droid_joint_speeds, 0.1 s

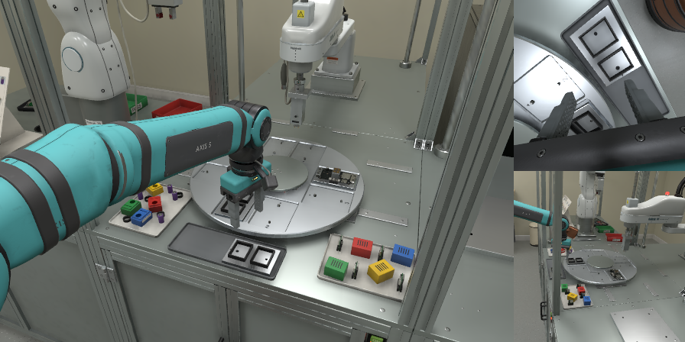R joints 27 4 102 0 74 -74, 623 -283 103, 1 0 -100, -74 68 0, 66. Base. Camera -47 -308 647, 84 0 -54, 0 -100 0

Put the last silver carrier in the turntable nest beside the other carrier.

[0.08, -0.07, 0.15, 0.01, -0.09, -0.75, 0.40, 0.000, 0.000, 0.00]
